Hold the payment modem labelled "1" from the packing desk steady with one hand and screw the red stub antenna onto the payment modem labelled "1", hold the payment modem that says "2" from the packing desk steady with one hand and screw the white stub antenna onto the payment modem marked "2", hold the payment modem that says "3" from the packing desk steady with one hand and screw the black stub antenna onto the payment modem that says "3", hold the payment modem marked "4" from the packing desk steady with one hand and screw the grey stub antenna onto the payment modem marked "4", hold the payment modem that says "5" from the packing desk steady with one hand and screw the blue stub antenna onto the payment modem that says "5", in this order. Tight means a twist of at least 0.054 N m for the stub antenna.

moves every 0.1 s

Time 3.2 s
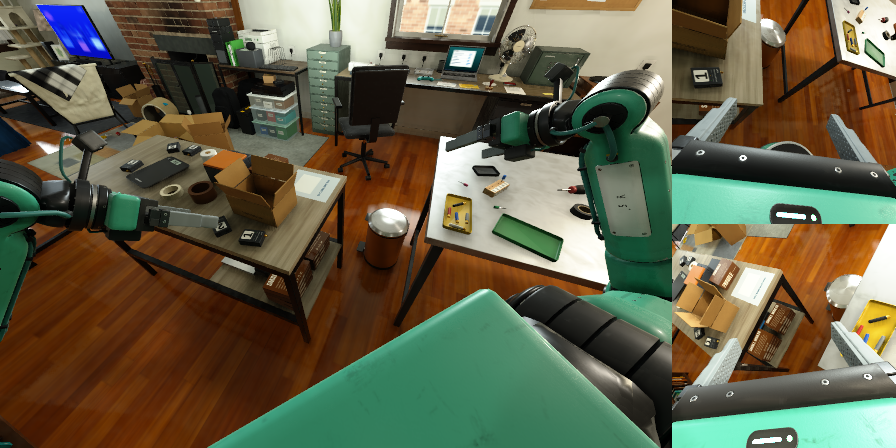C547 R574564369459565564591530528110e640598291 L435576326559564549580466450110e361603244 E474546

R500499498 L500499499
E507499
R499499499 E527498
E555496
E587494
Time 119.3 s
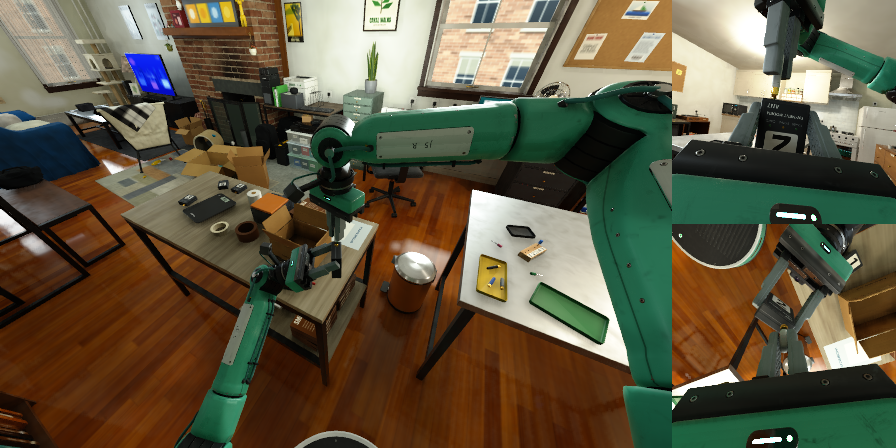C541 R499589344500600500425500566009e589524322 L501601340587450499500500400054e434657255 E500540

R500499499500561500500
R500499498500560500500e495484494
R500499498501560500500
R500499498501560500500
R500499499500560500500e492482493
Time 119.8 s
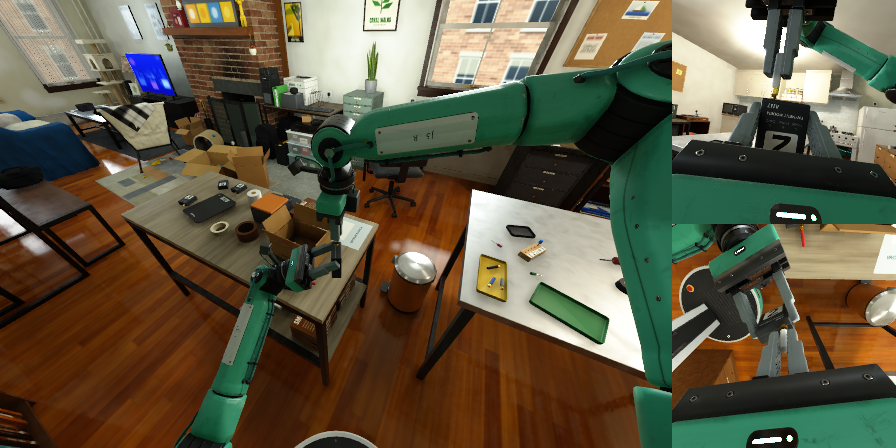C541 R499589344500600500538500593009e587515318 L501601341587450500500500400054e434658255 E500540

R500499499500561500500
R500499498500561499500
R500499498500560499500e488481491
R500499499500560500500
R500498499501561500500
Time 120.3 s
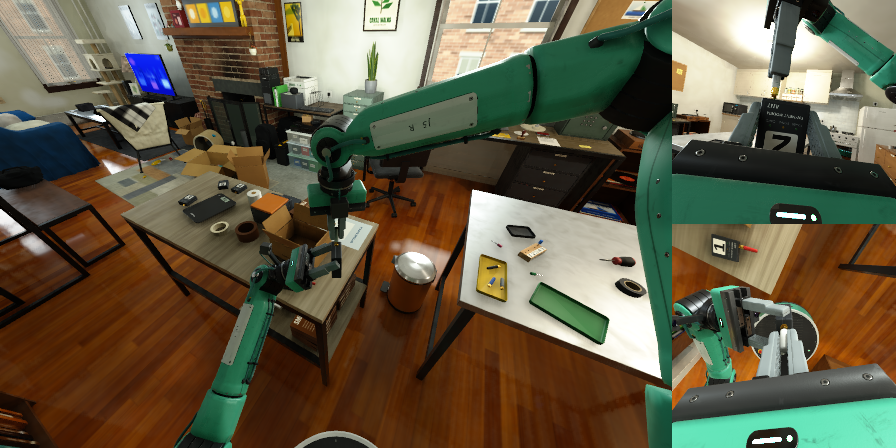C541 R499589344500600500600500506009e582504313 L501601341587450500500500400054e434657255 E500540

R500498498501561500500e484479488
R500499498500560500500
R500499499500560500500
R500499499500560500500e478478485
R500498499500560499500
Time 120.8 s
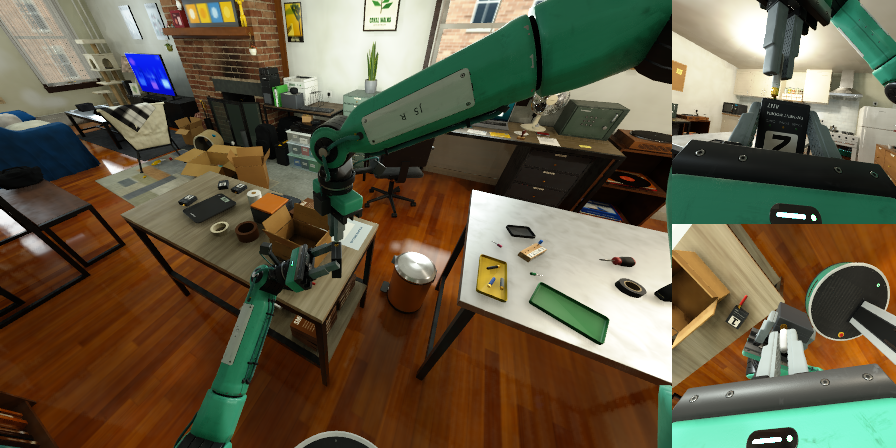C541 R499590344500600500558501419009e573492305 L501601341587450500500500400054e434657255 E500540

R500498498500561499500
R500499498501560499500
R501499499501558499500
R501498499500540500500
R501498499500517500500
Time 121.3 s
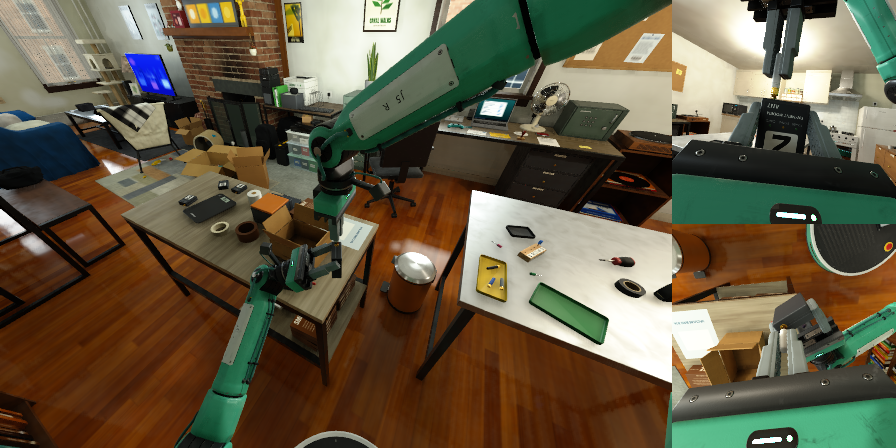C541 R499590344500600501460501408009e561483296 L501601341587450500500500400054e434658255 E500540

hold
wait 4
R501498498
hold
hold
R501498498499500500507
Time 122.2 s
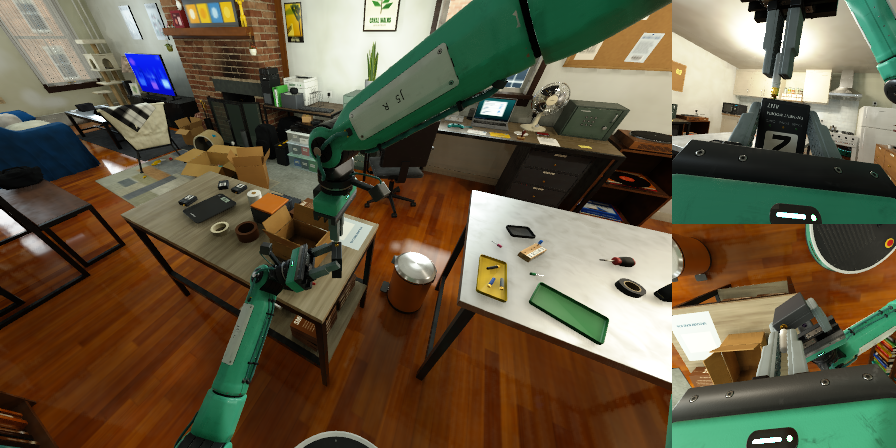C541 R499590344500600501460501408009e560482295 L501601341587450499499500400054e434657255 E500540

hold
hold
R500499499500500499500
R500499499500498499500
R500499499500480500500
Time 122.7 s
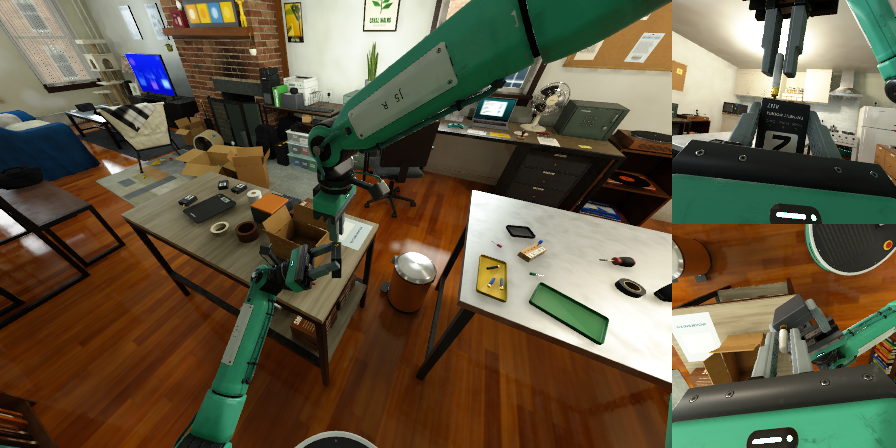C541 R499589344501600500461501408016e560482295 L501601341587450500500500400054e434657255 E500540

R501500499500457500500
R501500499500444500500
R501500499500441500500
R500499499499440500500
R500499498499440500500
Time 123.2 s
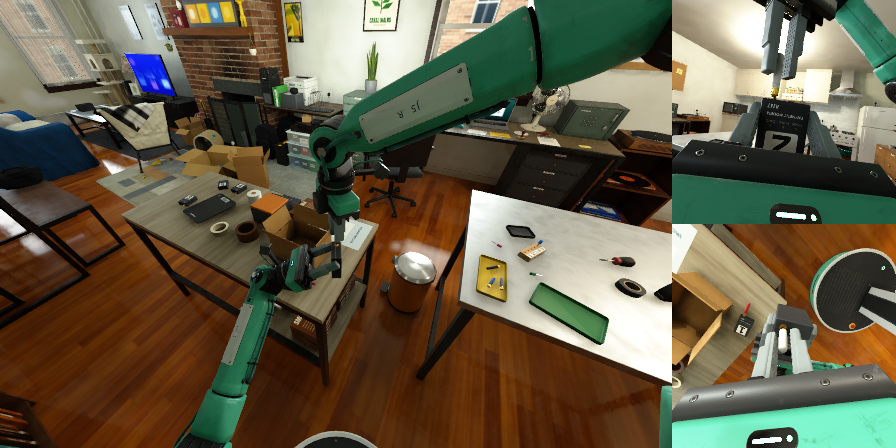C541 R499589344501600500553500415016e573492304 L501601341587450500500500400054e434657255 E500540

R500499499500441500500
R500500499500441500500
R500500498499441500500e515523514
R500499499499441500500
R500499499500441500500
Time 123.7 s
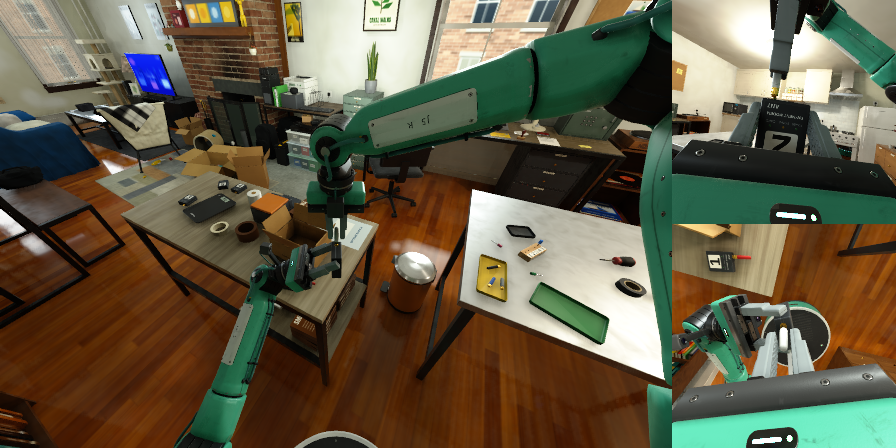C541 R499589344500600500600500498016e582503312 L501601341587450500500500400054e434658255 E500540

R500499499500440501500e511522512
R500500498499440500500
R500500498499441500500
R500500499499441500500e506520509
R500499499500440500500
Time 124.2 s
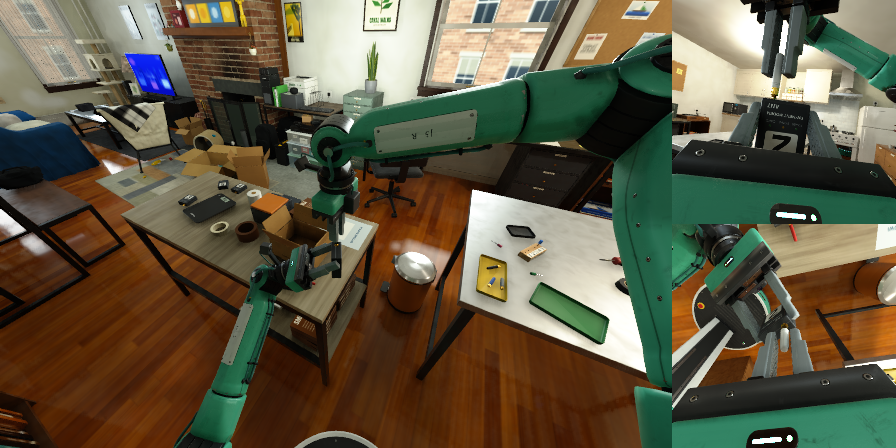C541 R499589344500600500537500593016e587514318 L501601341587450500500500400054e434657255 E500540

R500499499500440500500
R500499498499441500500e504518508
R500500499499441500500
R500499499500440500500
R500500499500441500500e501516506
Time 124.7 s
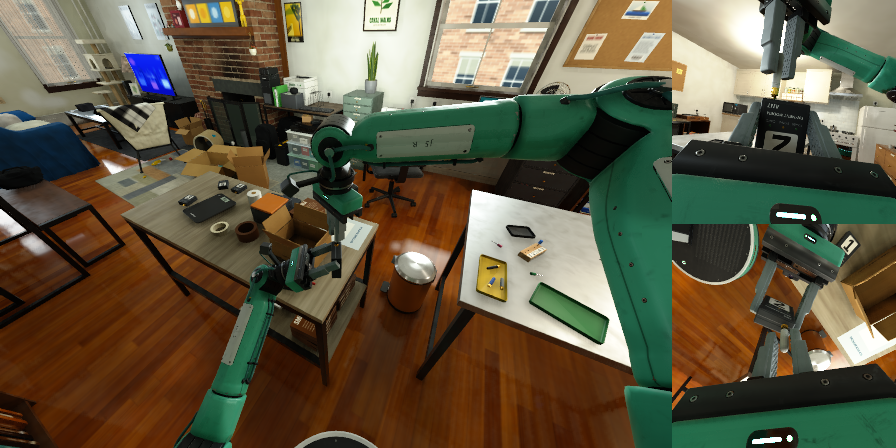C541 R499589344500600500442500581016e589524322 L501601341587450500500500400054e434657255 E500540

R500499499499441500500
R500499498499441500500e501514505
R500499499500441500500
R500500499500440499500
R500499499500440499500e499513504
